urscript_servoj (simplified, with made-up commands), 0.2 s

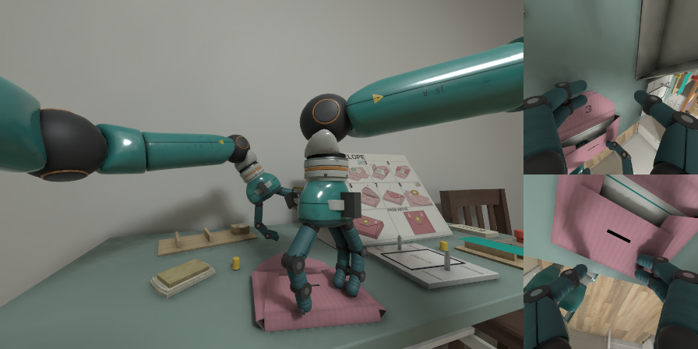R joints 113 46 -83 104 -83 81 -51, 442 -33 35, -9 1 -100, 68 -73 -7, 68, tips 0 -42 142, 12 43 143, -12 42 143. L joints 96 40 -53 62 -85 71 -38, 660 21 61, 10 -55 -83, 22 -80 56, 65, tips 0 42 141, 12 -40 142, -12 -41 142. Torso joints 393. Base. Head 9 0. Camera 186 14 191, 99 15 0, 15 -99 0
right: servoj([1.9657, 0.8000, -1.4490, 1.8112, -1.4404, 1.4151, -0.8986])
right: rq_move(118)
right: set_thumb([0.000, -0.042, 0.142])
right: set_index([0.012, 0.043, 0.143])
right: set_middle([-0.012, 0.042, 0.143])
left: servoj([1.6727, 0.6911, -0.9269, 1.0908, -1.4869, 1.2311, -0.6636])
left: rq_move(123)
left: set_thumb([0.000, 0.042, 0.141])
left: set_index([0.012, -0.040, 0.142])
left: set_middle([-0.012, -0.041, 0.142])
set_torso([0.393])
set_base([0.000, 0.000, 0.0000])
set_head([0.1550, 0.0010])

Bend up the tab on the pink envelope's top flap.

right: servoj([2.0030, 0.7557, -1.4950, 1.8468, -1.5224, 1.4520, -0.8579])
right: rq_move(120)
right: set_index([0.012, 0.042, 0.143])
left: servoj([1.6728, 0.6941, -0.9251, 1.0878, -1.4846, 1.2343, -0.6684])
left: set_thumb([0.000, 0.041, 0.141])
set_head([0.1531, 0.0024])
